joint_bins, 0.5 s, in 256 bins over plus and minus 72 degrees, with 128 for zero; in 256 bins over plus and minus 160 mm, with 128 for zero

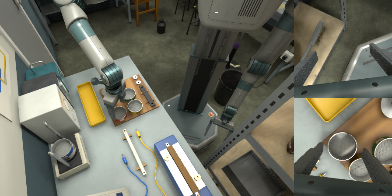R joints 67 69 -105 115 -118 65 -29, 434 -428 932, 0 -7 -100, -100 9 0, 95. L joints -9 1 -12 30 -3 8 3, 239 188 459, 46 -12 -88, -22 -97 1, 128. Torso joints 926. Base. Camera 827 -157 1667, -55 -16 -82, -26 97 -2

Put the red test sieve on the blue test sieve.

123 125 127 122 125 123 129 189 128 128 128 128 128 128 128 255 128 128 128 128
